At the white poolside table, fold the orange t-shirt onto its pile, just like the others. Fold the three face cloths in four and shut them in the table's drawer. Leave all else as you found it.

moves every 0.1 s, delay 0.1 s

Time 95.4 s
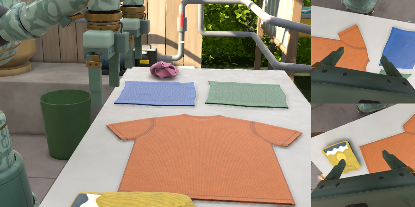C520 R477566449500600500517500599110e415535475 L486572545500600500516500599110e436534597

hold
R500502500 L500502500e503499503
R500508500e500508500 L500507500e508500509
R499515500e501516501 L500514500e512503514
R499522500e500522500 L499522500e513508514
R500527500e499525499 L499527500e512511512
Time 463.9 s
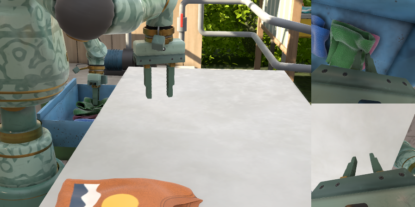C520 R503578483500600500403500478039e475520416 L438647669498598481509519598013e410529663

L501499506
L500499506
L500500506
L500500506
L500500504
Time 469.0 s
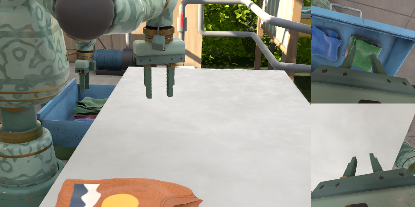C520 R503578483500600500403500478039e475520416 L427631662496600496509504600047e398511669

L494519501502500502500
L495519501
L496519501502500502500
L496518500
L498517500501501502500
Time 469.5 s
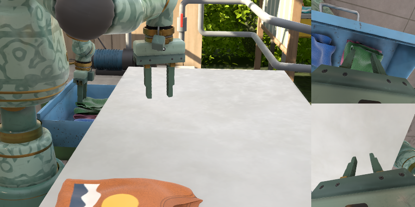C520 R503578483500600500403500478039e475520416 L425641662492600499509502600047e405518667

L498515501501501501497
L499512500501500501500
L499500500501500500500
L501488500501500499497
L501480500500500498500
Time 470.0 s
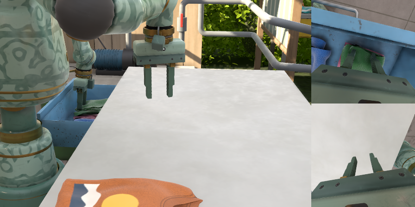C520 R503578483500600500403500478039e475520416 L424647663490599501509500600044e408523665

L500477499500500497497
L500475499500500497500
L501475498500500497500
L500474498499500497500
L500474498499500497500
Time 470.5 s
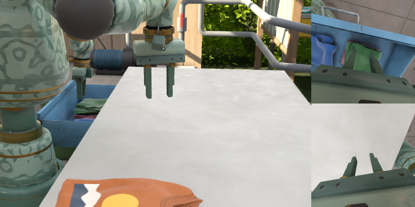C520 R503578483500600500403500478039e475520416 L424635662494600501509500600038e399514668

L499475497
L499477497500500498497
L499479497500500498500
L499482497500500498500
L499490498
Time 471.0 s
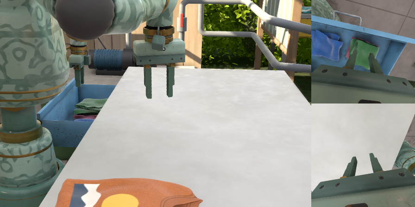C520 R503578483500600500403500478039e475520416 L424623660499600500509500600035e389505669

L500497499
hold
hold
hold
hold
L496496498502503498497
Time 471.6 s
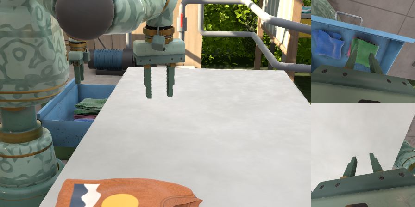C520 R503578483500600500403500478039e475520416 L424620660500600500509500600035e387503669

L493493496504507496495
L491492496505509495500
L490493496505509495497
L488493495506509495500
L488493494506510495497
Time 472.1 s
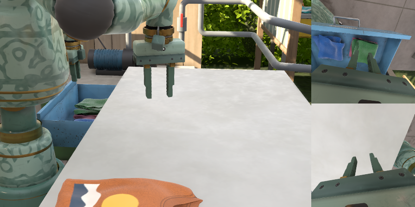C520 R503578483500600500403500478039e475520416 L420617658506600507520492598027e382500668

L487493494507511494500
L487493494507511494497
L486494494507512494500
L485495494507512494496
L484496494508512493500e497498498
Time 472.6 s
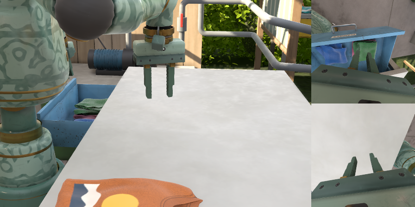C520 R503578483500600500403500478039e475520416 L413614655518597517538478590021e376496666

L484497493508513493496e503501500
L484499492508513493500e506504502
L484501492507513493497e509507502
L484503492508513493500e513514504
L484505492508513493500
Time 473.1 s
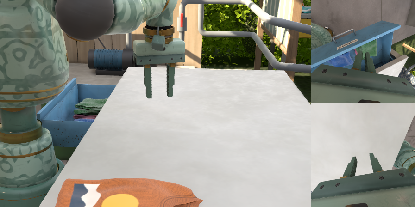C520 R503578483500600500403500478039e475520416 L404613651534591524553460575010e377497667

L485507492508513493500
L485509493508513493496
L487512493508513493500e512533498
L489514493508513494495e505534494
L491515494508512494500e502533492
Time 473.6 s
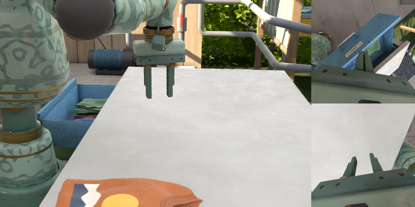C520 R503578483500600500403500478039e475520416 L396618647551582527563443553002e385511667

L494515495508512494500e500531491
L496517495508512494500e497530489
L498517496507512494500e495525489
L499516497507512494500
L501516497507511494500
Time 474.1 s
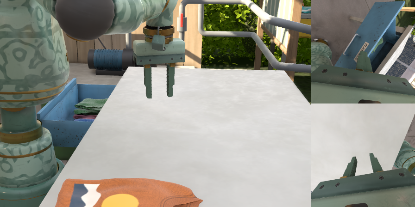C520 R503578483500600500403500478039e475520416 L394626644566571524565430529000e384528662

L503515497507510495500
L503514498507510495500
L503513499506510495500
L504512499506509496500
L504511499506508496500
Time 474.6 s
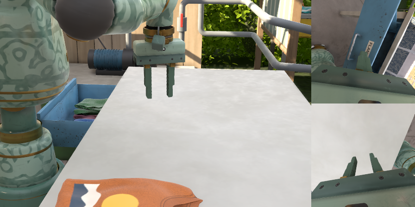C520 R503578483500600500403500478039e475520416 L395634643577561518561421507000e383539656

L504510499505507496500
L502506499503505498500
hold
hold
L500500500
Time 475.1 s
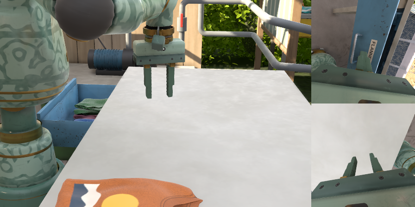C520 R503578483500600500403500478039e475520416 L397638643582556513557418494000e383544652

L501500500
L505500500
L509500499
L511500499
L511500499
L510499499
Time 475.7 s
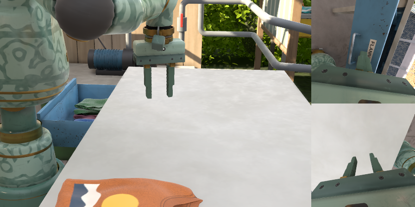C520 R503578483500600500403500478039e475520416 L400638643582556514557418495000e385544653

L510499499
L512500499
L517500498
L524500497
L528500497e514500503
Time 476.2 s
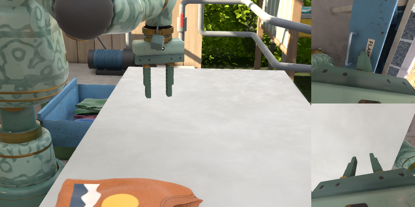C520 R502578483500600500403500478039e475520416 L404638642581557514558419495000e386542654

L530500497
L532500497
L534501497
L535501496
L536501496
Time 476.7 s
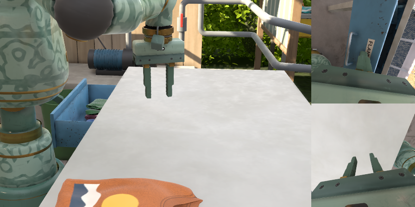C520 R502578483500600500403500478039e475520416 L416638641581557514558419494000e392541656

L537501496
L537501496
L536501496e517500500
L536501496
L536501496
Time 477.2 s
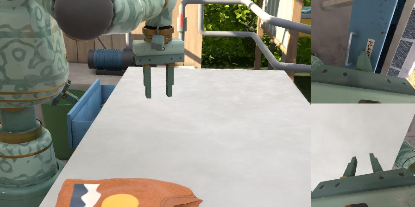C520 R502578483500600500403500478039e475520416 L431638640581557514558419494000e398540657

L535501496
L533501497
L532501497
L530501497
L528501497
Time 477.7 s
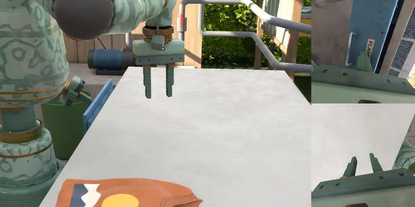C520 R502578483500600500403500478039e475520416 L444638639581557514558419494000e404539658

L526502497
L524502497e514502497
L522502498
L521502498
L518502498
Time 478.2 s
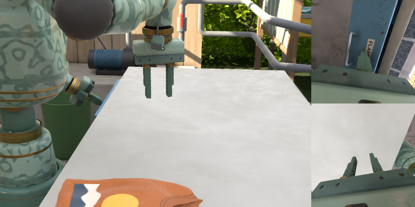C520 R502578483500600500403500478039e475520416 L454638638581556514557418494000e408540657

hold
L509502499
hold
hold
L511502499
L514502498
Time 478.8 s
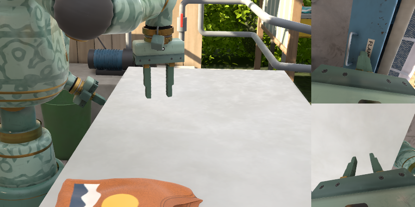C520 R502578483500600500403500478039e475520416 L456638638582556514557418494000e409540657

L516502498
L516502498
L515502498
L514502498
L512502498
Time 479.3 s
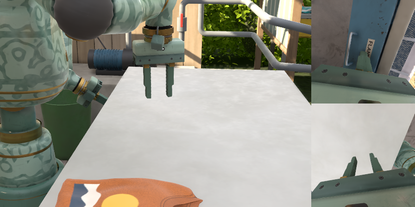C520 R502578483500600500403500478039e475520416 L460638638582556514557418495000e411540657

L511502498
hold
hold
hold
L509502499
L510502499
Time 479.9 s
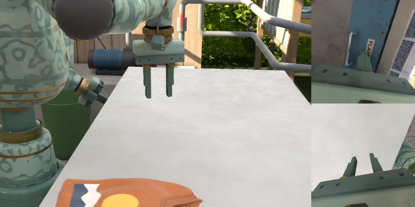C520 R502578483500600500403500478039e475520416 L462638638582556514557418495000e411540656

L511502498
L511502498
hold
hold
L505501498
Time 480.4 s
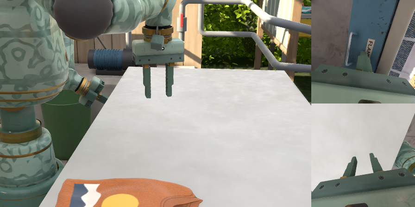C520 R502578483500600500403500478039e475520416 L462638638581556514557418495000e412540656

L500500498
L493499498
L487498497
L482497498
L482496498499500500511e494497503
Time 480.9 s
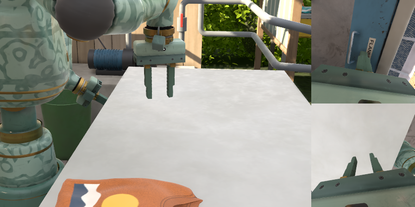C520 R503578483500600500402500478039e475520416 L459637637582556514557418494000e410540657

L481495499e494497503
L482494499500500500524
L481494498
L482494498500500499512
L483494498
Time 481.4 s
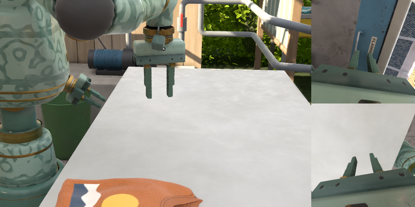C520 R503578483500600500403500478039e475520416 L449635636582556513557418495035e406538658

L485494497500500500509
L486495497
L488495498
L493497499
hold
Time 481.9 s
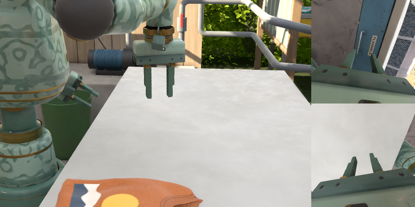C520 R503578483500600500403500478039e475520416 L441632634582556513557418495045e401537659

hold
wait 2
L495496500500500500503
L489491500500500501506
L485488501
L484486501501500501503
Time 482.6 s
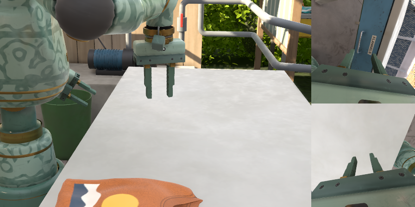C520 R503578483500600500403500478039e475520416 L438630634581557514558419495051e400535660

L483486501501500501500
L483485500500500502504
L483486500
L484486501500500501500
L485488501500501501500
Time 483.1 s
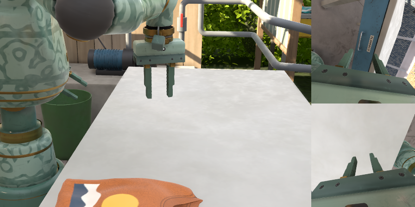C520 R503578483500600500403500478039e475520416 L429622634579559514560420495058e395529663

L488489500e489490503
L493494500
L498498500500500500503
hold
hold
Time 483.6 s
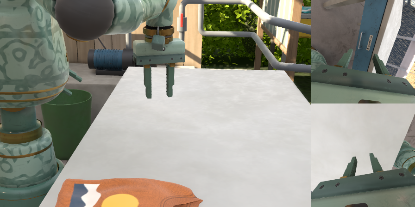C520 R503578483500600500403500478039e475520416 L425619635579560513561421495061e391525665

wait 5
L499499500
hold
hold
L500500500
hold
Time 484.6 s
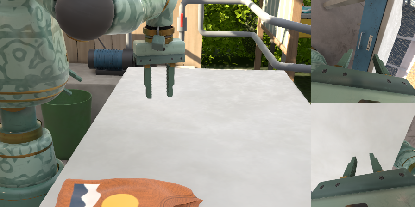C520 R503578483500600500403500478039e475520416 L425619635579560513561421495061e391524665

hold
hold
hold
hold
hold
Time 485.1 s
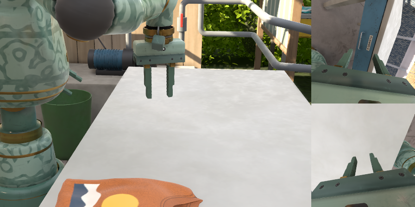C520 R503578483500600500403500478039e475520416 L425619635579560513561421495061e391524665

done
